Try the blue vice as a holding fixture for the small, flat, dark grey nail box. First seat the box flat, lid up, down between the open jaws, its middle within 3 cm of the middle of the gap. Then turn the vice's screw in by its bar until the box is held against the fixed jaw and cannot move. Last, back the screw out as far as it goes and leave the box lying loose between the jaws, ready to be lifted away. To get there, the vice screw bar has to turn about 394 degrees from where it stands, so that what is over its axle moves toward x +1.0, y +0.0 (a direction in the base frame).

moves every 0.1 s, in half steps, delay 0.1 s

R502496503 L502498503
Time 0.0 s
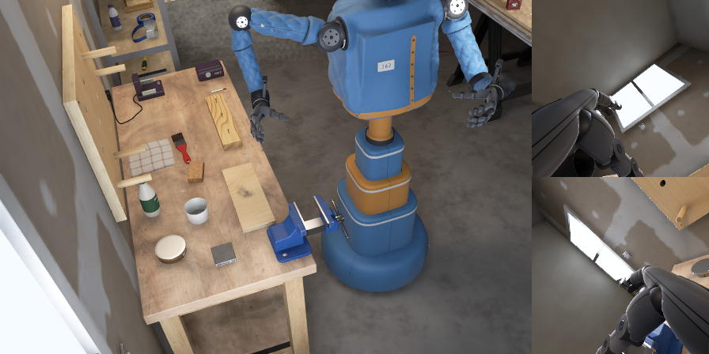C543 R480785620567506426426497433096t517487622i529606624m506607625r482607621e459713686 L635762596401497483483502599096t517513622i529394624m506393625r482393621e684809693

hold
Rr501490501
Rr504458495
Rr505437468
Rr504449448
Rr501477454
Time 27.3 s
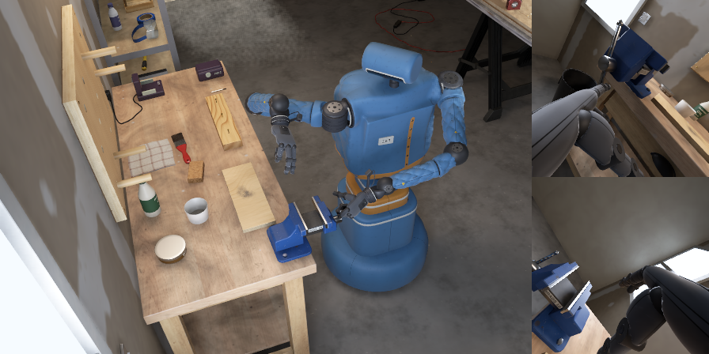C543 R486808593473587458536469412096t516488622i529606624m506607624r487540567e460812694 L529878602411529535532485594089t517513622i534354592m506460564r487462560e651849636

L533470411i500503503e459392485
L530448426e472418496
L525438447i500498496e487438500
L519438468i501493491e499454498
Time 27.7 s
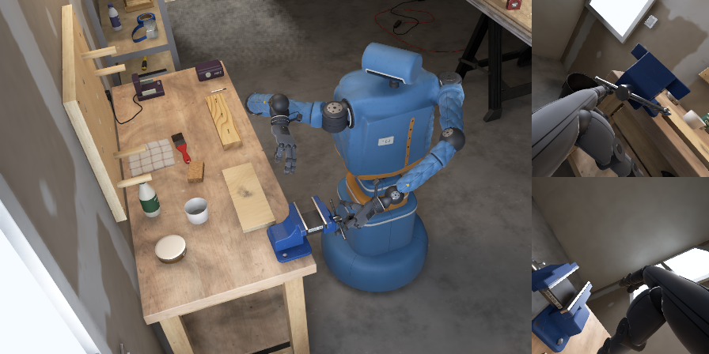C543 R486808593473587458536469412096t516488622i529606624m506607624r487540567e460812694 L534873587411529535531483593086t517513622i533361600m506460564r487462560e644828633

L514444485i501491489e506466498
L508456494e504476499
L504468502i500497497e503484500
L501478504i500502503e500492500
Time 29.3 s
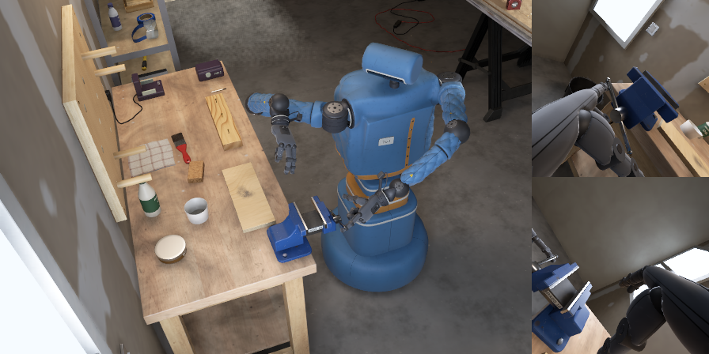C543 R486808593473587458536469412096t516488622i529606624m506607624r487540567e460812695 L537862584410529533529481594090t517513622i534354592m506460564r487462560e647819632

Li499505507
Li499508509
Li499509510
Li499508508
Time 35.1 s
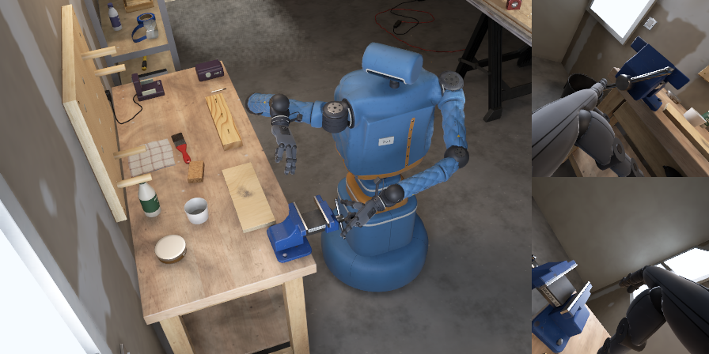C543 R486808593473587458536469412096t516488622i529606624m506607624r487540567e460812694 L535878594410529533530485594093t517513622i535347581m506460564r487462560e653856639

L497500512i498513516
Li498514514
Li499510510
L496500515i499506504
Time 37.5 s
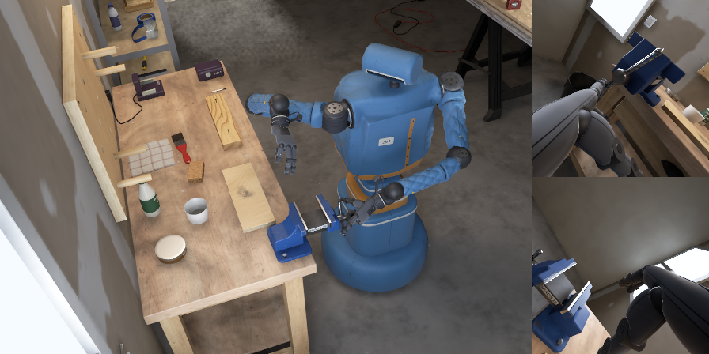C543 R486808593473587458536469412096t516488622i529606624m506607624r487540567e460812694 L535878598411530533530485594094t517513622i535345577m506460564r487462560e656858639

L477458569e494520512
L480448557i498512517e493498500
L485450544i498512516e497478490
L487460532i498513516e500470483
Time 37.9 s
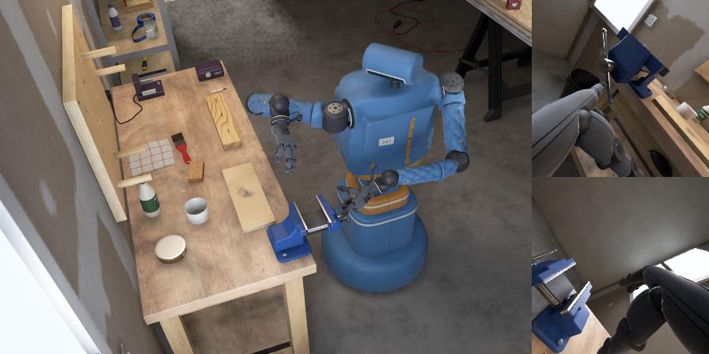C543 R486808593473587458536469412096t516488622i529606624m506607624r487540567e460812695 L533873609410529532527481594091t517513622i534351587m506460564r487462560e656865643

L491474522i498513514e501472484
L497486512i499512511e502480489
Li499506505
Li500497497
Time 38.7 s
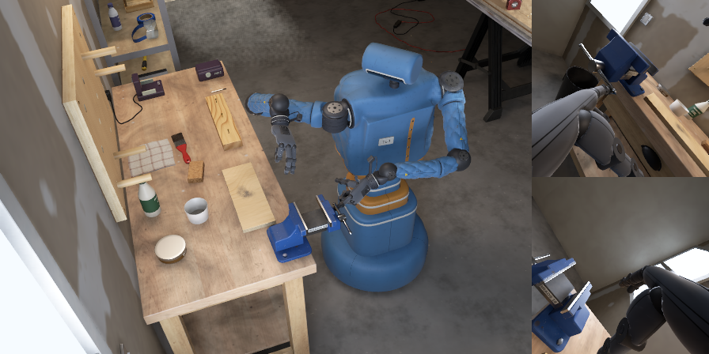C543 R486808593473587458536469412096t516488622i529606624m506607624r487540567e460812694 L532868613411529534530481593087t517513622i533358597m506460564r487462560e658861641

L550504517i501493489
L562486534i500502503
L569474543i499506510e570506513
L573472548i499507510e572500514
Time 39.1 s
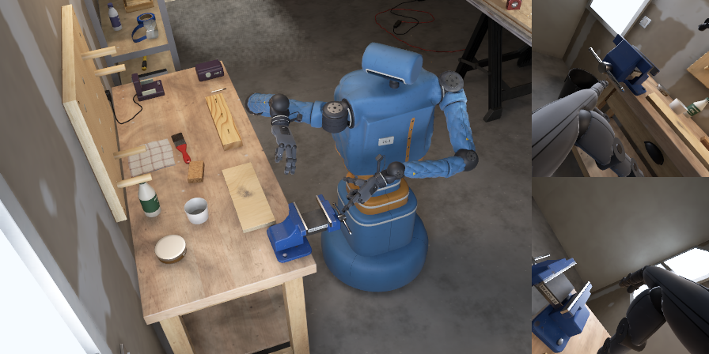C543 R486808593473587458536469412096t516488622i529606624m506607624r487540567e460812694 L544868617411529534530483594091t517513622i534351588m506460564r487462560e670864644

L571472545i499505506e568498514
L560476537e558498514
L544480529i500501501e544496512
L531486522e532494509
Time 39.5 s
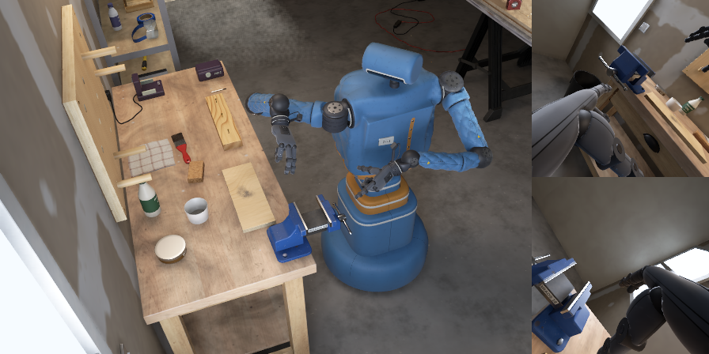C543 R486808593473587458536469412096t516488622i529606624m506607624r487540567e460812694 L558863626411529534530483594088t517513622i533357596m506460564r487462560e683865647

L517492512e518494504
Le506496501
hold
hold
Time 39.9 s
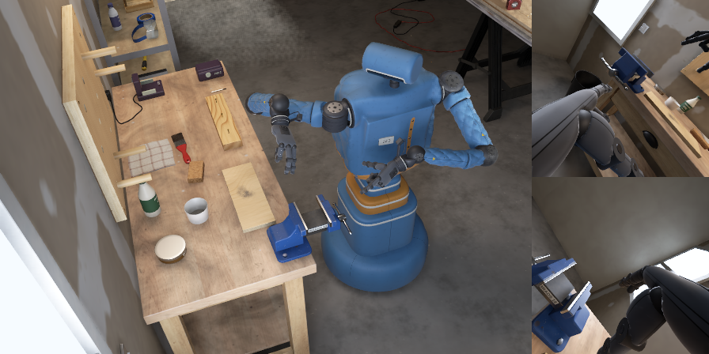C543 R486808593473587458536469412096t516488622i529606624m506607624r487540567e460812694 L561862628411529534530483594088t517513622i533358596m506460564r487462560e685864648

hold
hold
hold
hold
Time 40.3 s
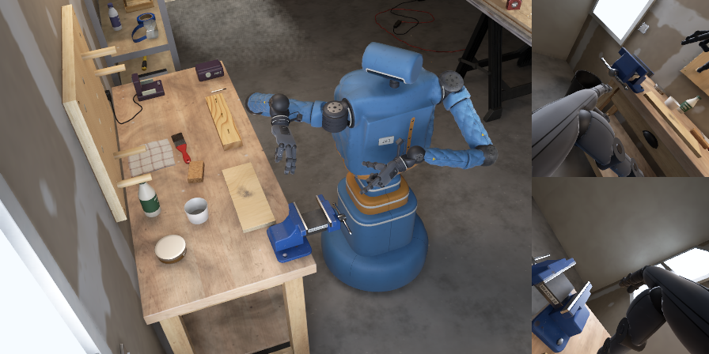C543 R486808593473587458536469412096t516488622i529606624m506607624r487540567e460812694 L561862628411529534530483594088t517513622i533358596m506460564r487462560e685864648

hold
hold
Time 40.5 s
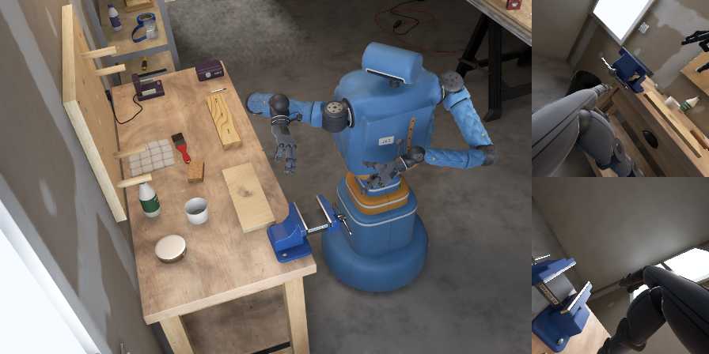C543 R486808593473587458536469412096t516488622i529606624m506607624r487540567e460812694 L561862628411529534530483594088t517513622i533358596m506460564r487462560e685864648

hold
hold
hold
hold
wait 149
done
